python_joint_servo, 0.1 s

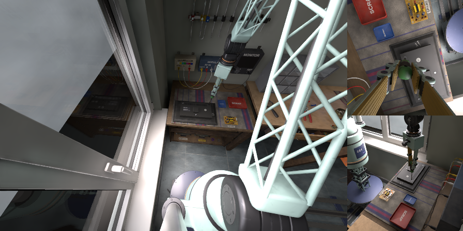R joints 3 38 116 0 26 112, 713 -38 240, 0 0 -100, -90 43 0, 30. Torso joints 211. Camera 49 216 882, 54 5 -84, 9 -100 0
arm.servo_j([0.057, 0.661, 2.020, 0.007, 0.460, 1.955])
arm.gripper.move(0.030)
torso.move(0.211)

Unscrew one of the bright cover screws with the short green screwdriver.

arm.servo_j([0.057, 0.664, 2.017, 0.006, 0.461, 1.586])
arm.gripper.move(0.000)
